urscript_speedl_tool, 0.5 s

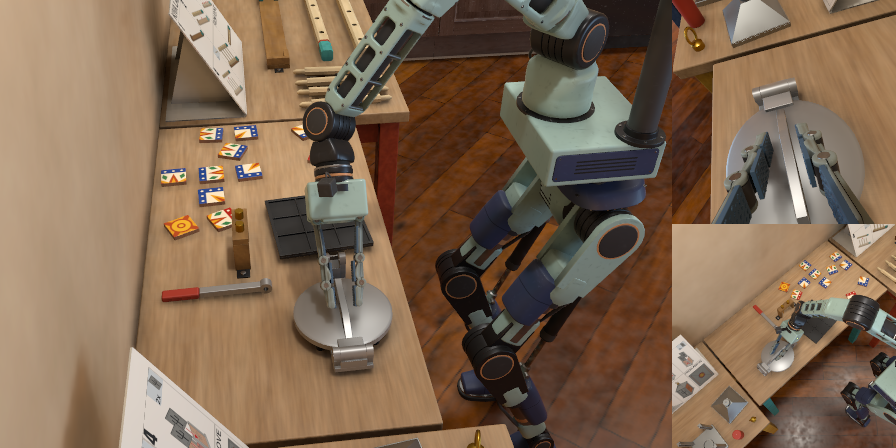R 15 844 919, 9 75 -66, -99 -1 -14, 30. Base. Camera 914, 0 61 79, 100 0 0

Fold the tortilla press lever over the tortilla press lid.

speedl(in_tool([-0.005, 0.099, -0.094, -0.66, -0.06, 0.77]), a=5)
rq_move(192)
set_base([0.000, 0.000, 0.000])
